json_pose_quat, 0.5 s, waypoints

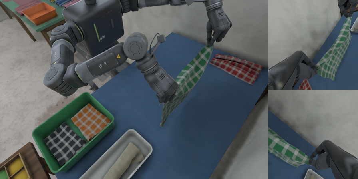R 618 -181 280, -1 0 -100, 100 0 -1, 0, tips 15 37 125, 17 52 126, 6 44 64, -10 42 57, -22 41 52. L 618 168 305, 0 0 -100, -88 47 0, 0, tips 16 -40 125, 17 -51 126, 6 -45 64, -10 -42 57, -21 -42 52. Base. Camera 778 -454 740, -48 39 -79, 74 66 -12
{"right": {"position": [0.618, -0.181, 0.280], "rotation": [0.002, -0.707, -0.707, 0.004], "gripper": 0.000, "thumb": [0.015, 0.037, 0.125], "index": [0.017, 0.052, 0.126], "middle": [0.006, 0.044, 0.064], "ring": [-0.010, 0.042, 0.057], "little": [-0.022, 0.041, 0.052]}, "left": {"position": [0.618, 0.168, 0.305], "rotation": [0.000, 0.513, -0.858, -0.001], "gripper": 0.000, "thumb": [0.016, -0.040, 0.125], "index": [0.017, -0.051, 0.126], "middle": [0.006, -0.045, 0.064], "ring": [-0.010, -0.042, 0.057], "little": [-0.021, -0.042, 0.052]}, "base": [0.000, 0.000, 0.000]}

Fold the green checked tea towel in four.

{"right": {"position": [0.661, -0.181, 0.274], "rotation": [0.000, -0.707, -0.707, 0.002], "thumb": [0.015, 0.046, 0.123], "index": [0.018, 0.042, 0.122], "middle": [0.006, 0.045, 0.064], "little": [-0.021, 0.041, 0.053]}, "left": {"position": [0.662, 0.168, 0.299], "rotation": [-0.002, 0.514, -0.858, 0.000], "thumb": [0.016, -0.049, 0.121], "index": [0.018, -0.043, 0.123]}}
